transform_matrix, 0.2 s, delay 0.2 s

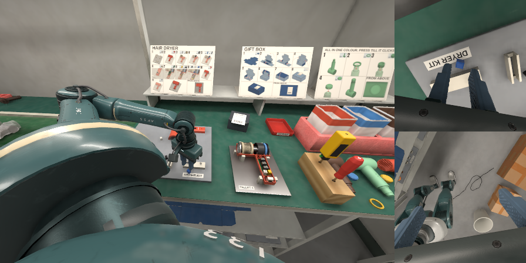R 281 -308 374, 0 0 -100, 0 -100 0, 110. L 288 335 75, -1 0 -100, -16 99 1, 27. Base. Head 47 39. Camera 88 63 521, 53 57 -63, 73 -68 0
right matrix: 1.000 0.000 0.000 0.281 0.000 -1.000 0.000 -0.308 0.000 0.000 -1.000 0.374; gripper: 0.110
left matrix: -0.986 -0.165 -0.007 0.288 -0.165 0.986 0.004 0.335 0.006 0.005 -1.000 0.075; gripper: 0.027
base: 0.000 0.000 0.000
head: 0.819 0.681

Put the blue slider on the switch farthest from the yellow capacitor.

left matrix: -0.986 -0.167 -0.005 0.288 -0.167 0.986 0.004 0.335 0.004 0.005 -1.000 0.057
